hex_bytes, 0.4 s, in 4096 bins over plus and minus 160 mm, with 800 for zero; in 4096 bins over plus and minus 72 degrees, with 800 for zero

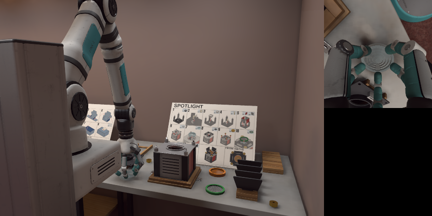R -151 439 992, 0 100 0, -93 0 36, 53, tips 0 -34 145, 34 -11 145, 21 28 145, -21 28 145, -34 -12 146. Base. Camera 1262, 0 17 99, 100 1 0

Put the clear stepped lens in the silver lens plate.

7F27D9594800800800C1F8008317E57BF8137DC7DD7CC7DC8257CB7DC83E8117DD800800800
